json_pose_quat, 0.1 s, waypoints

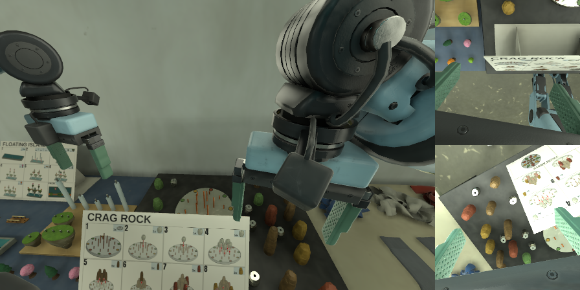R 298 -20 400, 0 0 -100, 0 100 0, 110. L 323 384 393, 0 0 -100, 0 -100 0, 110. Base. Head 16 28. Camera 135 25 595, 85 25 -46, 28 -96 0
{"right": {"position": [0.298, -0.020, 0.400], "rotation": [0.001, 0.000, -1.000, -0.002], "gripper": 0.110}, "left": {"position": [0.323, 0.384, 0.393], "rotation": [0.000, 1.000, 0.001, 0.002], "gripper": 0.110}, "base": [0.000, 0.000, 0.000], "head": [0.284, 0.480]}

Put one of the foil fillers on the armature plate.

{"right": {"position": [0.298, -0.019, 0.402], "rotation": [0.000, 0.000, -1.000, 0.000]}, "left": {"position": [0.323, 0.384, 0.394], "rotation": [0.000, 1.000, 0.001, 0.001]}, "base": [0.024, 0.032, 0.081]}
